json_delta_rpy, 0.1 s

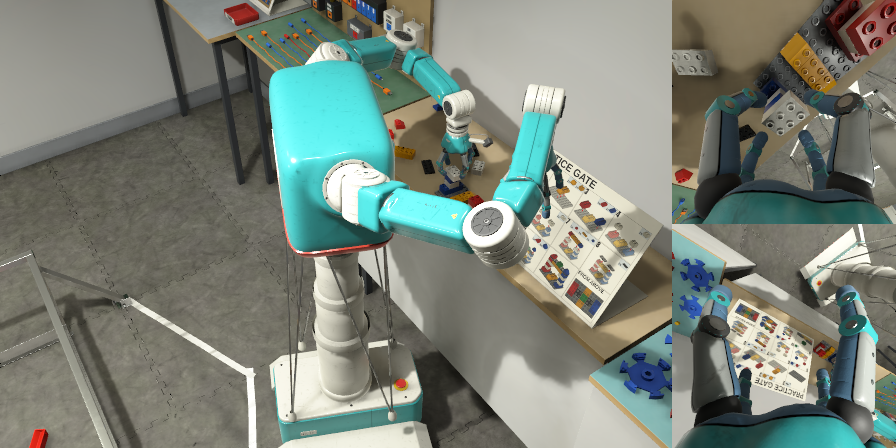R 384 -293 408, -1 0 -100, -15 99 0, 126, tips 0 -73 123, 72 0 123, 0 72 123, -72 0 123. L 383 205 91, 0 -2 -100, 28 -96 2, 61, tips 0 37 123, 33 0 123, 0 -37 122, -34 0 123. Base. Camera -130 -1375 1375, 7 74 -67, 99 -14 -5

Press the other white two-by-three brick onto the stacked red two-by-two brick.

{"left": {"position": {"x": 10.1, "y": 8.0, "z": 8.4}, "rotation": {"roll": 0.0, "pitch": 0.0, "yaw": 3.8}, "grip": 0.47}}
